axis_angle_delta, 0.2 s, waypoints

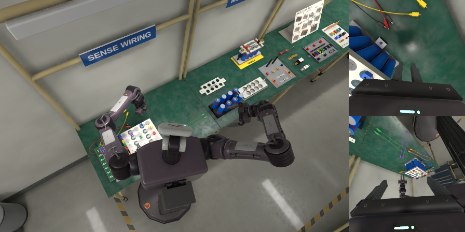R 267 -419 448, 23 63 -74, -94 34 0, 110. L 537 86 142, -3 -7 -100, 89 -45 0, 21. Base. Camera -155 93 1560, 40 -15 -91, -22 -97 7

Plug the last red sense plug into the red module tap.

right position: 0.0 0.0 0.0
left position: 0.0 0.0 0.0
base: 0.2 -0.9 2.8
